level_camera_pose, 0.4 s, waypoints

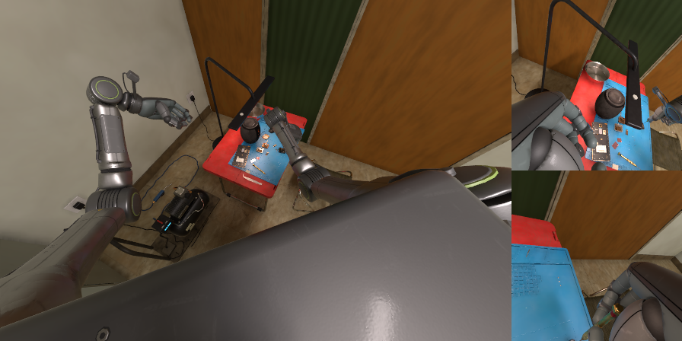R 181 730 627, -2 100 1, 95 2 31, 0, tips 22 43 128, 23 65 130, 8 54 74, -12 52 66, -26 50 60. L -251 464 486, 74 59 -31, -7 -38 -92, 10, tips 21 -36 128, 21 -76 130, 7 -52 88, -12 -48 79, -25 -47 71. Camera 804, 0 85 52, 100 0 0
R545682407498600501595502531000t500500500i500500500m500500500r500500500l500500500 L437616371574559469493462408010t500500500i500500500m500500500r500500500l500500500

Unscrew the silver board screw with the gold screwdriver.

R546682407500600500600500508000t501511495i501491495m500499501r501500500l501500500
